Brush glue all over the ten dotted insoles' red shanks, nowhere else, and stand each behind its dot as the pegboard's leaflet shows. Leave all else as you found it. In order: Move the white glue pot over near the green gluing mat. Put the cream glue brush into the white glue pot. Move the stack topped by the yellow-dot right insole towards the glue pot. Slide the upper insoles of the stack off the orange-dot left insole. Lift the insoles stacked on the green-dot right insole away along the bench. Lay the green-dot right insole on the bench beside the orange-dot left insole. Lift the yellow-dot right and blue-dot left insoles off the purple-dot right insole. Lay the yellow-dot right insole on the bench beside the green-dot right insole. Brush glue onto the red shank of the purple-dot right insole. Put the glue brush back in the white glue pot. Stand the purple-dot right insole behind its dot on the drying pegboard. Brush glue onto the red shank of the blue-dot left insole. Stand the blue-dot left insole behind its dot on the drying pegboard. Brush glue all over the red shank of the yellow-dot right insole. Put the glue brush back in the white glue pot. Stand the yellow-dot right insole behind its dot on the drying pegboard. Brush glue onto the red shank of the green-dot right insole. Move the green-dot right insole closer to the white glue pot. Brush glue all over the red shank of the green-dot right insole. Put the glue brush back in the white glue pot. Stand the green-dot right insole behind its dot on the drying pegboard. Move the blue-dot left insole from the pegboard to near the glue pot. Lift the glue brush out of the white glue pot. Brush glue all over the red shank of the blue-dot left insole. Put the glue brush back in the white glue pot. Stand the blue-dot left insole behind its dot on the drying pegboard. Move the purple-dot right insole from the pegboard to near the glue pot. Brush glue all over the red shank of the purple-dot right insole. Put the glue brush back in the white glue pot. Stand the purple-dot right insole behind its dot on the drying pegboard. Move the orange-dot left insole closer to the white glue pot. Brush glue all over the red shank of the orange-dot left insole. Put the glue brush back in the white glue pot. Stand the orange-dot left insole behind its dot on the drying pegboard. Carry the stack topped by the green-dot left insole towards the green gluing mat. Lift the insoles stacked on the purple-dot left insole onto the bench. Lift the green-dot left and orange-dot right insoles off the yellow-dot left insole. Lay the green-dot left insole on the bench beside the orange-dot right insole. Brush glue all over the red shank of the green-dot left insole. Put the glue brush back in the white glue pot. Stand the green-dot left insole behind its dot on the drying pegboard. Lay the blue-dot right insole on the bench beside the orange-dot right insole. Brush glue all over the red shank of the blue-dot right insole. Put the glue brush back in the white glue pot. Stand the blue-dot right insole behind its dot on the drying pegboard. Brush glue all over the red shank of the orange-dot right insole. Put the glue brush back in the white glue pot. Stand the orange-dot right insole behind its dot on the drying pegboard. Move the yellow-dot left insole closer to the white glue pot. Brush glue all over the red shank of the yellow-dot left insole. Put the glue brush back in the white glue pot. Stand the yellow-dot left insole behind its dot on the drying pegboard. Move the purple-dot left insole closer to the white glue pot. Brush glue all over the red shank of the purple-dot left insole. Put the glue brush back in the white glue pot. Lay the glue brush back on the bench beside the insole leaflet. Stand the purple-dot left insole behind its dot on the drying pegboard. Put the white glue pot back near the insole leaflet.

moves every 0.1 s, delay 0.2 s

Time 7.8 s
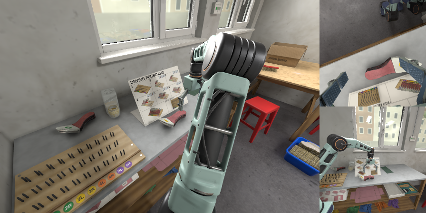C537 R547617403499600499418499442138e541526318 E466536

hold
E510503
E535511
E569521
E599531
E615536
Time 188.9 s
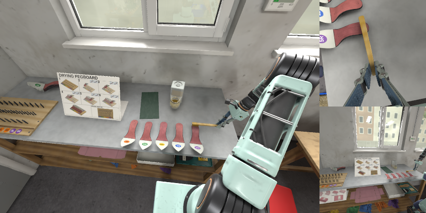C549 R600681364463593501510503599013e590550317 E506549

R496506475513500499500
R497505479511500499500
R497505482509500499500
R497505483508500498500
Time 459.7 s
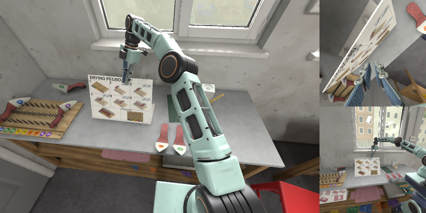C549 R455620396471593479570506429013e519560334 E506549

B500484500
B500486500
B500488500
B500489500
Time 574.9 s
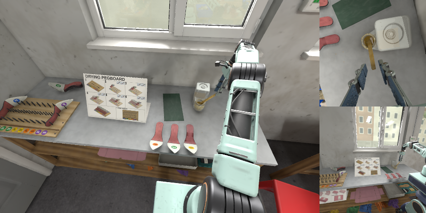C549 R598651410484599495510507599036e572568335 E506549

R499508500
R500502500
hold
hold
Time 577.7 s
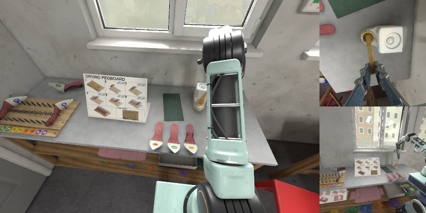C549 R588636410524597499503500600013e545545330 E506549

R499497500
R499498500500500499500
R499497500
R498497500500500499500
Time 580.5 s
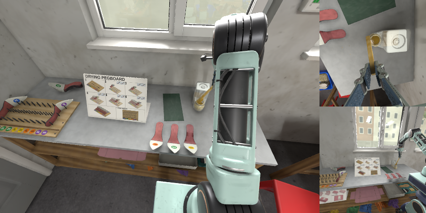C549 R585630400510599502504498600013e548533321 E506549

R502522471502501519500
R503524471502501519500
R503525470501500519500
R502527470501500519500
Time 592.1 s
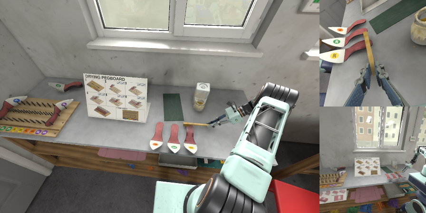C549 R586686368423564494510522597013e598580325 E506549

R529501496
R526500497
R503498499
R481496502
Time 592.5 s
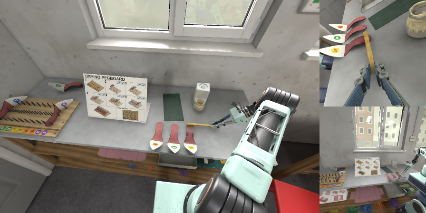C549 R595686367424564494510522597013e601585323 E506549

R469498505
R471500504
R484502502500499500500
R499502500500499499500
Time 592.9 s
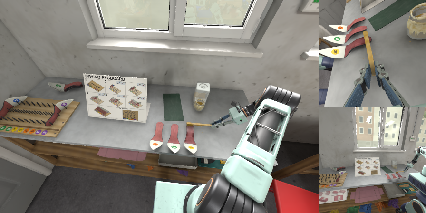C549 R590685368424564494511522597013e599581324 E506549

R513502498
R524500497
R529500496
R526500496500500499500
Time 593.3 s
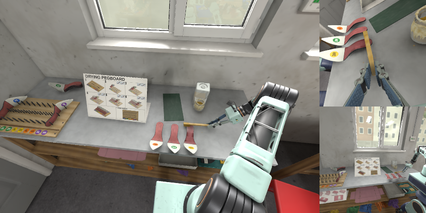C549 R588686368424565493510522597013e598581325 E506549

R504499500
R481497503
R470498504
R471500504
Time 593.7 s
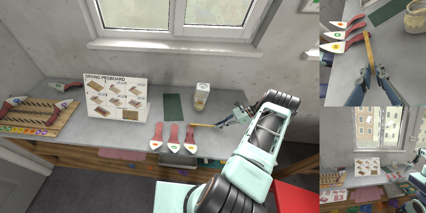C549 R597686367425565493510522597013e601585323 E506549

R484501502
R498502500
R513502498500500500500
R524500497
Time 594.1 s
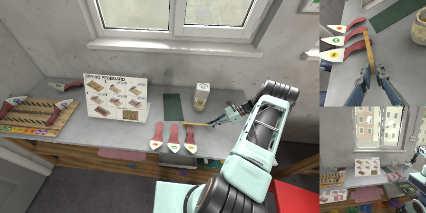C549 R586686368425566493510522597013e597578325 E506549

R529500496500500499500
R526500496
R504498499
R481497503
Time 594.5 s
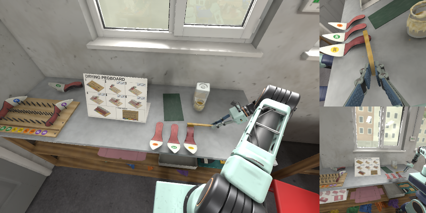C549 R595686367426566493510522597013e600583323 E506549

R469498505
R470500504
R484502502
R499502500500500499500
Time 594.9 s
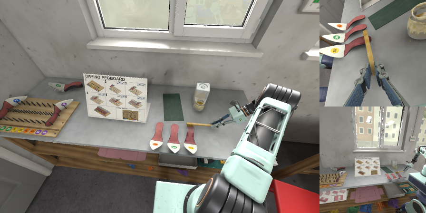C549 R590685368426567493510522597013e598580324 E506549

R513501498
R524500497
R529501497
R526500497
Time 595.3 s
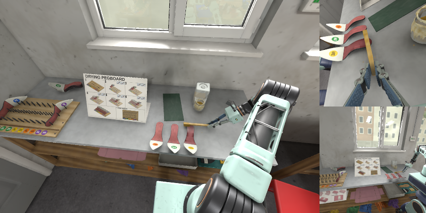C549 R588686368427567493510522597013e597578325 E506549

R504494492503500499500
R482488485508500498500
R478488469513500498500e497443484
R485493458516500498500
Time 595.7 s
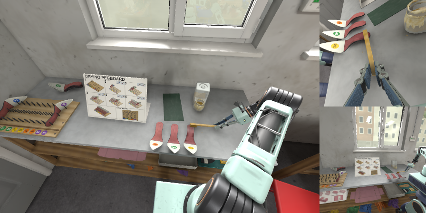C549 R596685366426568494510520598013e600581322 E506549

R493498470511500499500
R497499489503499500500
hold
hold
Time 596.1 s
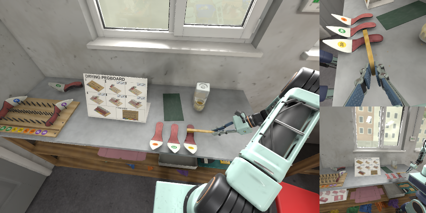C549 R590682353429570508512501599013e602560314 E506549

R499502482511502499500
R498505465521504497500
R502508461522504497500
R503510471516501498500
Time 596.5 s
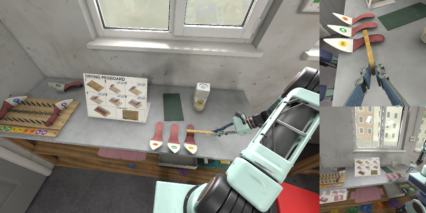C549 R590682349429569512511495599013e604559310 E506549

R486508489508499499500
R468503502
R475501505499500498500
R495500501
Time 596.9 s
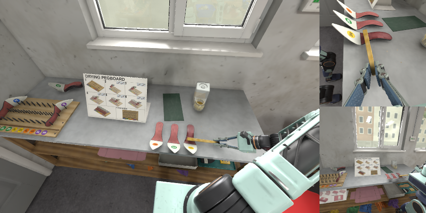C549 R587686338432566532514469594013e613556297 E506549

R513500497500501499500
R522500496
R525500495
R525500496
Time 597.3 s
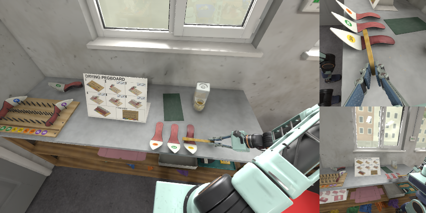C549 R583686338433568531514470594013e612554297 E506549

R526500496
R523500496499500499500
R499499500500500500500
R473499505
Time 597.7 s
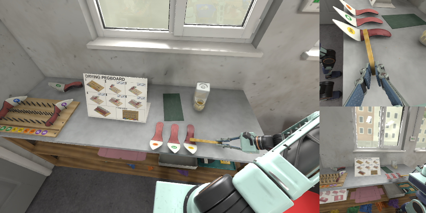C549 R595686337433568531514470594013e614557295 E506549

R459500508
R461500507
R478501503
R497501500500500499500
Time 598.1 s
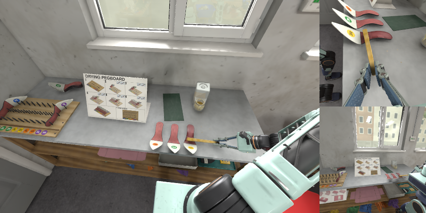C549 R587686338434568531514470594013e612555297 E506549

R513500498
R523500496
R525500495
R524500496500501499500
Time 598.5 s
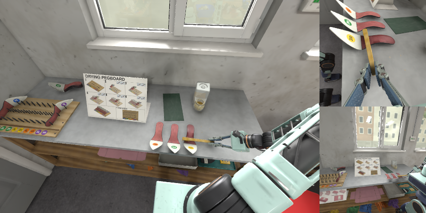C549 R582686338434568531513470594013e611554297 E506549

R525500496499501499500
R523500496
R500499500
R473498505
